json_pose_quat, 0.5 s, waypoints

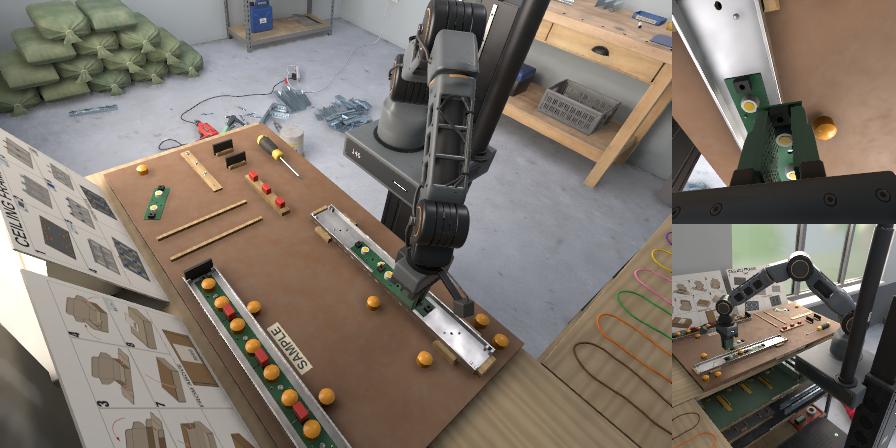R 428 380 81, 0 0 -100, 100 1 0, 16. Base. Camera 850 581 680, -50 -50 -71, -77 64 9
{"arm": {"position": [0.428, 0.380, 0.081], "rotation": [0.001, 0.704, 0.710, -0.002], "gripper": 0.016}, "base": [0.000, 0.000, 0.000]}

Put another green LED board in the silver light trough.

{"arm": {"position": [0.396, 0.494, 0.072], "rotation": [0.000, 0.707, 0.707, 0.002], "gripper": 0.000}}
